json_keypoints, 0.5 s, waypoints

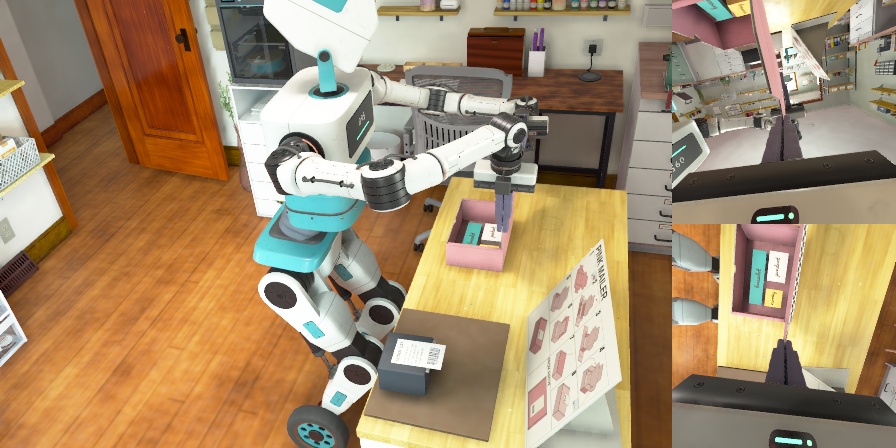R 514 -127 954, -1 9 -100, 100 -1 -1, 2. L 514 98 1027, -1 -100 5, 100 -1 5, 2. Base. Camera 641 -1372 1846, -33 75 -57, 94 33 -11
{"right": {"points": [515.3, -136.8, 1073.1, 503.4, -126.5, 953.7, 525.1, -126.6, 953.5]}, "left": {"points": [515.7, 217.7, 1021.0, 525.1, 97.8, 1027.8, 503.5, 98.0, 1026.6]}, "base": [0.0, 0.0, 0.000]}

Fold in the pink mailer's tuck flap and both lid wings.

{"right": {"points": [499.1, -136.1, 1072.8, 496.2, -125.8, 952.8, 516.5, -125.9, 954.1]}, "left": {"points": [487.0, 217.8, 1011.9, 490.7, 98.0, 1023.5, 474.7, 98.0, 1011.5]}, "base": [-0.1, 0.0, 0.000]}
